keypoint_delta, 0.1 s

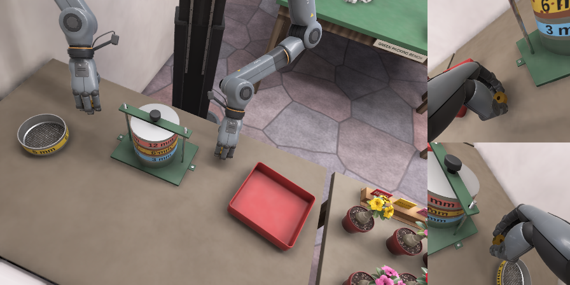R -258 664 567, -1 100 1, 16 1 -99, 19, tips 17 28 123, 25 62 124, 6 66 125, -14 58 121. L 141 808 533, -1 100 1, 13 0 99, 21, tips 16 -27 124, 25 -63 125, 6 -65 125, -14 -58 121. Base. Camera 1639, 12 82 57, 99 -14 0

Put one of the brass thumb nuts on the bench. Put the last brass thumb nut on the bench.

R491535502504501483494500513t500512497i500496499m500492497r500500500 L500512500498500485502500514t502489497i499508497m500505498r500500500 B500500500
